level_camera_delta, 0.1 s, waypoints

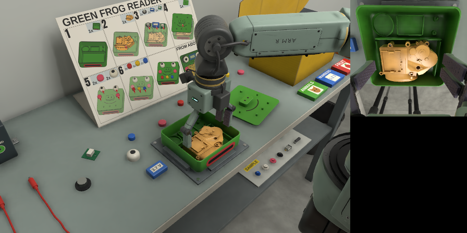R 70 498 540, 0 100 0, 75 0 67, 112. Camera 555, -1 64 77, 100 1 0

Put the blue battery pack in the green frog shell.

R490480490500500500460
